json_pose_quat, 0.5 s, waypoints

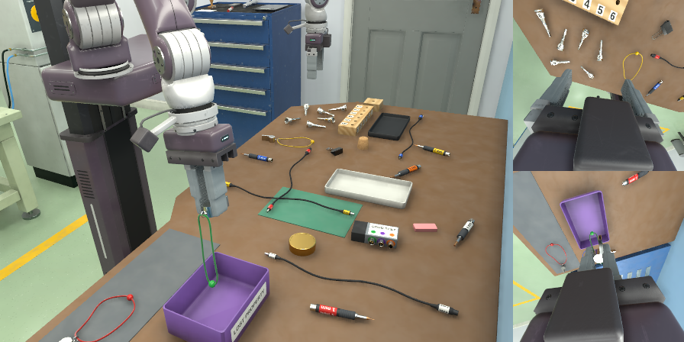R 448 -484 226, 14 -11 -98, 97 -20 16, 19. L 427 379 199, 0 0 -100, 0 -100 0, 94. Base. Camera 706 -974 577, -31 82 -48, 94 32 -5
{"right": {"position": [0.448, -0.484, 0.226], "rotation": [0.088, 0.773, 0.628, 0.020], "gripper": 0.019}, "left": {"position": [0.427, 0.379, 0.199], "rotation": [0.000, 1.000, 0.000, -0.001], "gripper": 0.094}, "base": [0.000, 0.000, 0.000]}

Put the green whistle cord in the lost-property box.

{"right": {"position": [0.450, -0.477, 0.195], "rotation": [0.065, 0.775, 0.629, 0.015], "gripper": 0.000}}
